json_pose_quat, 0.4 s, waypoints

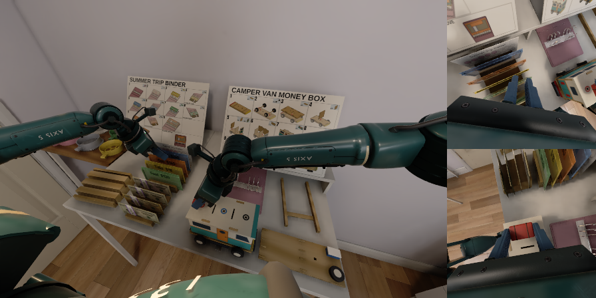R 357 164 172, 0 47 -88, 100 -2 0, 47. L 469 353 192, 38 -30 -87, -59 -81 2, 16. Base. Head 16 39. Camera 112 24 565, 75 22 -62, 28 -96 0
{"right": {"position": [0.357, 0.164, 0.172], "rotation": [0.171, -0.692, -0.680, -0.171], "gripper": 0.047}, "left": {"position": [0.469, 0.353, 0.192], "rotation": [0.087, 0.920, -0.300, 0.236], "gripper": 0.016}, "base": [0.000, 0.000, 0.000], "head": [0.283, 0.674]}

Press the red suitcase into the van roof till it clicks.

{"right": {"position": [0.358, 0.164, 0.161], "rotation": [0.171, -0.692, -0.680, -0.173], "gripper": 0.037}, "left": {"position": [0.468, 0.353, 0.192]}, "head": [0.282, 0.675]}
